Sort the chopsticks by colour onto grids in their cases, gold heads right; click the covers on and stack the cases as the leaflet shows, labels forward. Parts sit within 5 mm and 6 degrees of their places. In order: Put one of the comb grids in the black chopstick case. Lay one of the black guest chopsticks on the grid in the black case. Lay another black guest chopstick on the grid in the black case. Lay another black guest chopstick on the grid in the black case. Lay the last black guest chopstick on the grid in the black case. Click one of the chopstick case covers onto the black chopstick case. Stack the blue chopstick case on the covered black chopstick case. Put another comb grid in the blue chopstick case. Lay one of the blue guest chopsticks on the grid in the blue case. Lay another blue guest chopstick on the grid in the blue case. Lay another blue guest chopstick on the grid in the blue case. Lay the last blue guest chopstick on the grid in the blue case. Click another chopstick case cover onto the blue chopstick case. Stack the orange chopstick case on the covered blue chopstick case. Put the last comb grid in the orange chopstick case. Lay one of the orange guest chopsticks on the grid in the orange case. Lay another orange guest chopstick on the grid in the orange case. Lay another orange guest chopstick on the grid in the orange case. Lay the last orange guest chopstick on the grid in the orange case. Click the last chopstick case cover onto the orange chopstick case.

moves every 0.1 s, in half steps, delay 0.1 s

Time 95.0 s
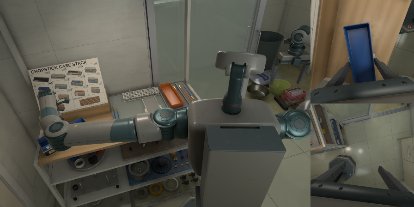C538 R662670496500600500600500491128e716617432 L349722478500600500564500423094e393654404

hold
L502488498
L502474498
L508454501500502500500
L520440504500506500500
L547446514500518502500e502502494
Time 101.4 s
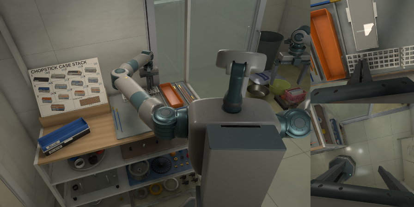C538 R663670497500600500600500491128e716617431 L476720576500600501403500474005e436647497

L467418339498488502500
L451446337498488500500e392476393
L433474342498486500500
L416488351498486500500
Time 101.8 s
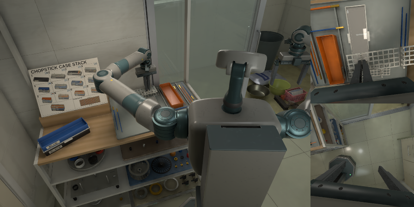C538 R663670496500600500600500491128e716617431 L470707551498600502405499467005e418642479

L397496365498486502500
L380498378498486502500
L364498395500486502500
L355498408500486502500
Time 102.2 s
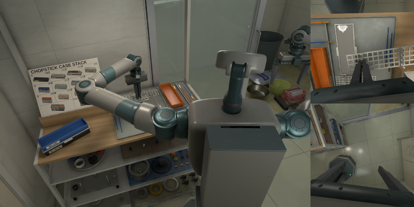C538 R663670496500600500600500491128e716617432 L453707529497600502408499460005e403645456

L348498421500486502500
L343500431500486504500
L338500439502486504500
L338498445502486504500
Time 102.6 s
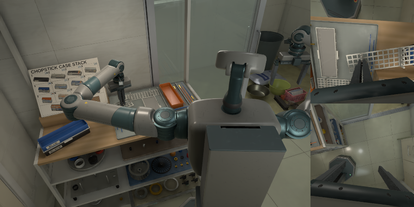C538 R662670496500600500600500491128e716617432 L428707517497600502412498453005e396649435

L338498449502486504500
L336498448502486504500
L336498448502486504500
L338496445504486504500
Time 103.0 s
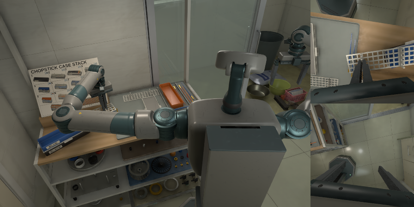C538 R662670496500600500600500491128e716617432 L401707508495600503416498446005e393651421

Re500500504 L343498437504486504500e497514442
L349500431504486504500e496514446
L367514431502488504500e500516452
L391528437502490504500
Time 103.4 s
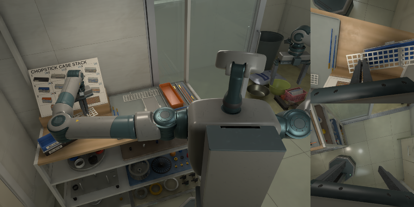C538 R662670496500600500600500491128e716617432 L375707498494600505420498440005e393653410

L426532452502492504500
L456528468
L481516484
hold
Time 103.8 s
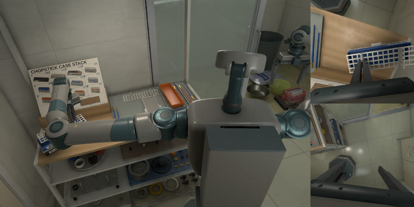C538 R662670496500600500600500491128e716617432 L363712490493600505423497436005e393654406

hold
hold
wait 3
L504496498
hold
